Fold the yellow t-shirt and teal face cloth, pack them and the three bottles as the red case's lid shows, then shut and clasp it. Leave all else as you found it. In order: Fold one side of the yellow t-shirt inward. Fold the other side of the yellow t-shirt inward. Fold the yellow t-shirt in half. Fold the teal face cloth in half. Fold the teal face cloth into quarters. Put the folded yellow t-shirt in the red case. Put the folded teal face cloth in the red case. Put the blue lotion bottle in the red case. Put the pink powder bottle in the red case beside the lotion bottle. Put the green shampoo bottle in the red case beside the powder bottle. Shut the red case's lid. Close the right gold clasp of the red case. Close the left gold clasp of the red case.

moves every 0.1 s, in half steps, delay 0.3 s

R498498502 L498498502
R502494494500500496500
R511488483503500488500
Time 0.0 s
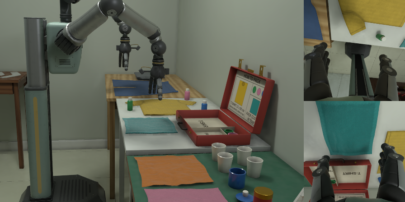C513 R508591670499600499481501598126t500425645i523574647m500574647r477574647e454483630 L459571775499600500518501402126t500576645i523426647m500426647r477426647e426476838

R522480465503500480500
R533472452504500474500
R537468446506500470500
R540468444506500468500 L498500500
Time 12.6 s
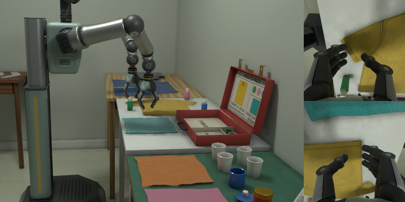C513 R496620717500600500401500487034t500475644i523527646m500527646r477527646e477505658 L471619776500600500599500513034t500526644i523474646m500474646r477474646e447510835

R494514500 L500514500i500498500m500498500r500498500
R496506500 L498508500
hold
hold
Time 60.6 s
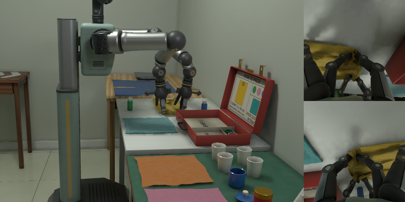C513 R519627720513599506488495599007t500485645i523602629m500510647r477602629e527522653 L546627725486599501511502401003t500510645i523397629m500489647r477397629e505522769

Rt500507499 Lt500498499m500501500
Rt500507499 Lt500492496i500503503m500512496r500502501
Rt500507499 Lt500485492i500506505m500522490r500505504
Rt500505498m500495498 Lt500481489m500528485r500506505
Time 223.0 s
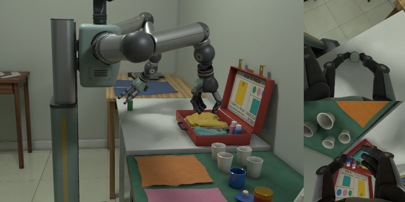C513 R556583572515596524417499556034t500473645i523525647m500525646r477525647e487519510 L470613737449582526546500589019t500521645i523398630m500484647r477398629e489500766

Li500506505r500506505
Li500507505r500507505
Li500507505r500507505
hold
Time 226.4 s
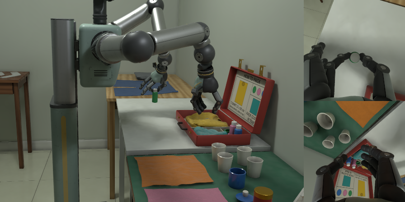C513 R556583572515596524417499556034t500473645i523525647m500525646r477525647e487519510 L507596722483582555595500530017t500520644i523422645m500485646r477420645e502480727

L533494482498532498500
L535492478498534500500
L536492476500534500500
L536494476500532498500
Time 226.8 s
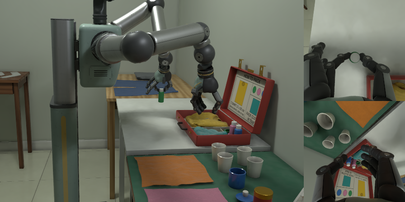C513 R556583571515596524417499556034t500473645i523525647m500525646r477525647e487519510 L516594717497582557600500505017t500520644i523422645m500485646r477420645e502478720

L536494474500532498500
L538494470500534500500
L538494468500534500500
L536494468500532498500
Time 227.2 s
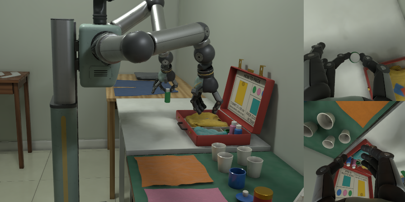C513 R556583572515596524417499556034t500473645i523525647m500525646r477525647e487519510 L525593712511582556598500480017t500520644i523422645m500485646r477420645e502476715

L534494468500530498500
L521496479500520500500
hold
hold
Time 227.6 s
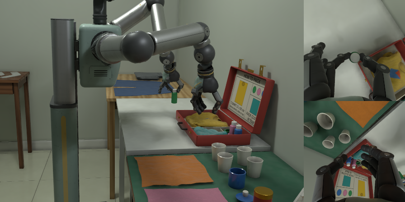C513 R556583572515596524417499556034t500473645i523525647m500525646r477525647e487519510 L535592704526582551589500454017t500520644i523422645m500485646r477420645e502475710

hold
hold
L515498485498514500500t500487495m500518493r500501500
L532496470498528500500e497496486
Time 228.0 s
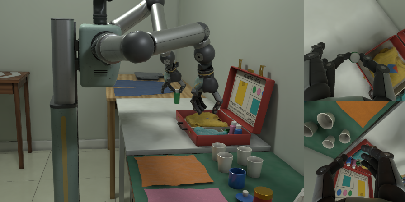C513 R556583572515596524417499556034t500473645i523525647m500525646r477525647e487519510 L536592703528582550588500452017t500520644i523422645m500485646r477420645e502475710

L538494462500534498500
L539494460500534498500r500501500
L539494460500534500500
L539496460500534500500
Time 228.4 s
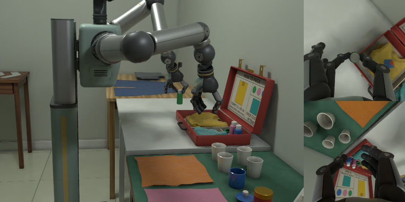C513 R556583572515596524417499556034t500473645i523525647m500525646r477525647e487519510 L541592699534582546580500441017t500520644i523422645m500485646r477421645e501475709

L539496460500534498500
L539496460500532498500
L541496458498532500500
L541498458498534500500e514522525
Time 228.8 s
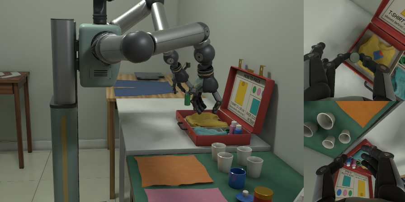C513 R556583572515596524417499556034t500473645i523525647m500525646r477525647e487519510 L550591689544582536563500422017t500520644i523422645m500485647r477422645e501474707

L541498460500534500500e516526525
L538500462500532500500e513518513
L541500458498532498500e513518513
L541500456498534498500e518530525
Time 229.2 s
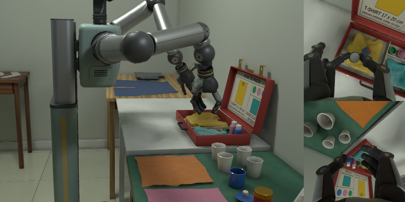C513 R556583571515596524417499556034t500473645i523525647m500525646r477525647e487519510 L560591680552582524541500409017t500520644i523422645m500485647r477422645e503477709

L541500456500534498500e517532521
L541502456500534500500e513524509
L541504452498534500500e512520499
L543502449498534498500e516530505
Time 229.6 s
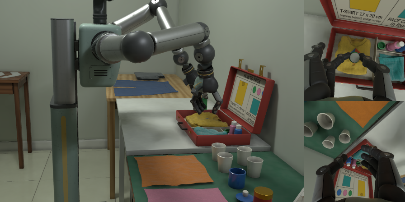C513 R556583572515596524417499556034t500473645i523525647m500525646r477525647e487519510 L571592669557582508514500401017t500520644i523422645m500485647r477422645e507483714

L541504446500534498500e522544507
L544506445500532500500
L544510437498530500500
L545516429498528498500
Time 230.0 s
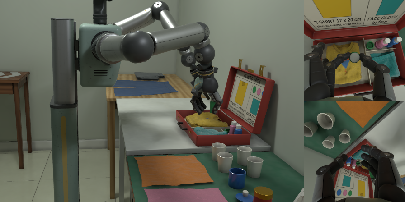C513 R556583571515596524417499556034t500473645i523525647m500525646r477525647e487519510 L580593659557582495492500400017t500520644i523422645m500485647r477422645e509487715

L538526434500526498500e524558465
L529534448500520500500e522562475
L518536469498512500500e517552481
L509532485498506498500e513542489
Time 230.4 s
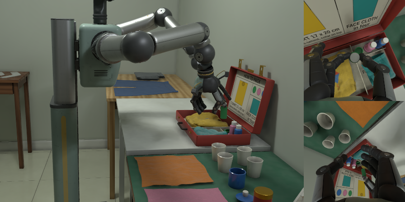C513 R556583572515596524417499556034t500473645i523525647m500525646r477525647e487519510 L590596644555582483470500405017t500520644i523422645m500485647r477422645e513495710

L500518496500502498500e506526496
L496504500
hold
hold
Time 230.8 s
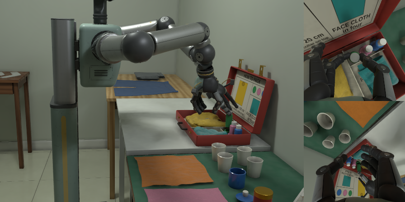C513 R556583572515596524417499556034t500473645i523525647m500525646r477525647e487518510 L594604637553582478462500407017t500520644i523422645m500485647r477422645e517506706

hold
hold
hold
L498496504
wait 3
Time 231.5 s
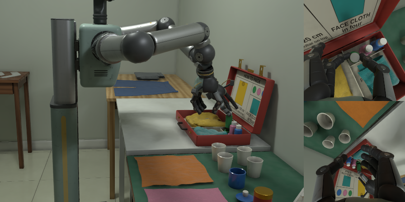C513 R556583572515596524417499556034t500473645i523525647m500525646r477525647e487519510 L594604637553582478462500407017t500520644i523422645m500485647r477422645e517507706

L498500500
L500504500
L502504500
L500504500
L500506500
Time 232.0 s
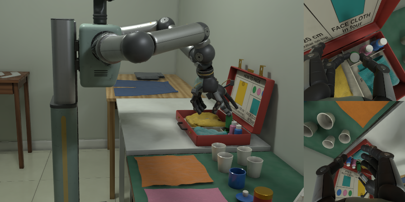C513 R556583572515596524417499556034t500473645i523525647m500525646r477525647e487519510 L594605637553582478462500407017t500520644i523422645m500485647r477422645e517507706

L500504502
L500500502
hold
hold
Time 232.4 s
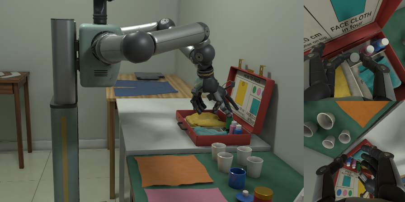C513 R556583572515596524417499556034t500473645i523525647m500525646r477525647e487519510 L595606637553582478462500407017t500520644i523422645m500485647r477422645e517508706

hold
hold
L496498500
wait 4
L498500502e504516502
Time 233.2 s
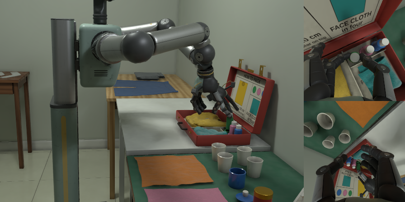C513 R556583572515596524417499556034t500473645i523525647m500525646r477525647e487519510 L595606637553582478462500407017t500520644i523422645m500485647r477422645e517508706

L498502502e503520508
L498506504e504520506
L498508502e504518498
L498508502
L496508500
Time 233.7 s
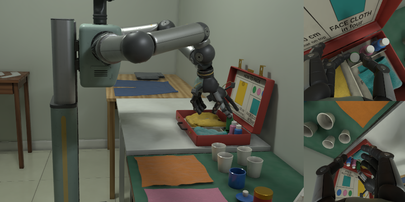C513 R556583572515596524417499556034t500473645i523525647m500525646r477525647e487519510 L595607637553582478462500407017t500520644i523422645m500485647r477422645e518511707

L496508502
L498508502
L500508502
L498508502
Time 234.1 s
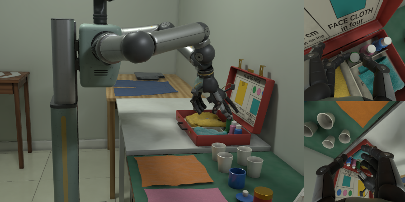C513 R556583572515596524417499556034t500473645i523525647m500525646r477525647e487519510 L595609637553582478462500407017t500520644i523422645m500485647r477422645e518513707

L498508502
L498506502
L498504502
L496502502
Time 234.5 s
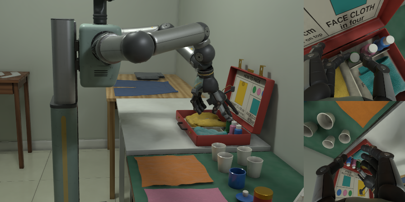C513 R556583572515596524417499556034t500473645i523525647m500525646r477525647e487519510 L595612637553582478462500407017t500520644i523422645m500485647r477422645e518514707

hold
L498498502
hold
hold
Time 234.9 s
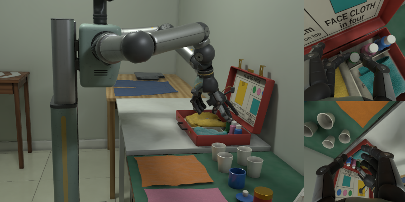C513 R556583572515596524417499556034t500473645i523525647m500525646r477525647e487519510 L595612637553582478462500407017t500519644i523422645m500485647r477422645e519515707

hold
hold
hold
Lt500494498m500510497
Lt500501500m500501500
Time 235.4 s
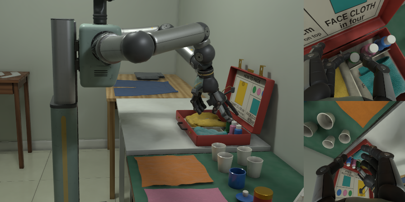C513 R556583572515596524417499556034t500473645i523525647m500525646r477525647e487519510 L595612637553582478462500407017t500519644i523422645m500485647r477422645e519515706

Lm500499500
hold
Lt500501500m500499500
hold
Lt500505500i500498499m500495500r500498499
Lt500510500i500488494m500489499r500488494
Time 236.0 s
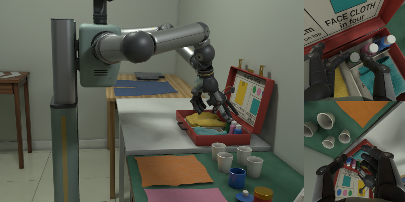C513 R556583572515596524417499556034t500473645i523525647m500525646r477525647e487519510 L595612637553582478462500407021t500522644i523422645m500482647r477422645e519515706

Lt500512500i500483491m500488499r500483491
Lt500508501i500486492m500491500r500486492
Lt500503500i500488491r500487491
Li500492494r500490492
Lt500499500i500492494
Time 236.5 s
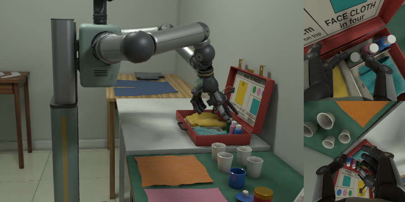C513 R556583572515596524417499556034t500473645i523525647m500525646r477525647e487519510 L595613637553582478462500407036t500529645i523412640m500475646r477413640e519515706

Li500495496
Lr500498498
hold
hold
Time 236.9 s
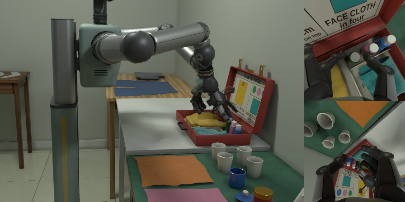C513 R556583572515596524417499556034t500473645i523525647m500525646r477525647e487519510 L595613637553582478462500407044t500532645i523400631m500470647r477400631e519515706

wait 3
L494480504
L488458507
L475440514500498500500
L463430522500496500500
